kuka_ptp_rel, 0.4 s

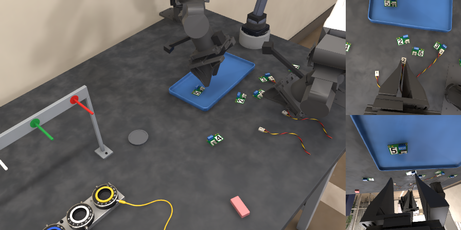R joints 52 33 75 54 64 -56, 315 90 66, -18 48 -86, -93 -36 -1, 53. L joints -20 -7 137 60 59 69, 253 238 61, 3 -54 -84, -100 -4 -1, 9. Camera 871 606 652, -45 -56 -69, -74 67 -5

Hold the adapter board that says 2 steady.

R: PTP_REL {A1 7.33, A2 7.87, A3 -10.07, A4 3.84, A5 4.18, A6 2.88}
L: GRIP(0.0)
